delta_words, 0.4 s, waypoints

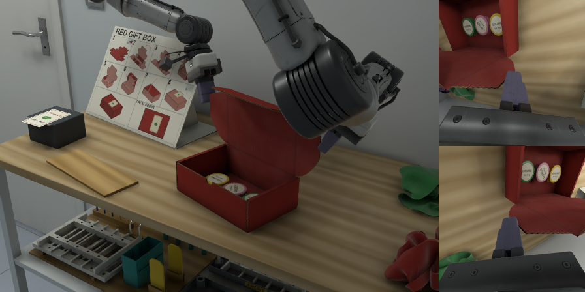R 218 440 968, -40 88 25, -74 -47 48, 0. L -29 440 1253, 20 88 -42, -37 47 80, 0. Base. Camera 1472, 0 42 91, 100 0 0

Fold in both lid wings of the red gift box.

R left 44 down 9 near 21 ccw 5 open 1 L left 26 down 8 near 43 cw 4
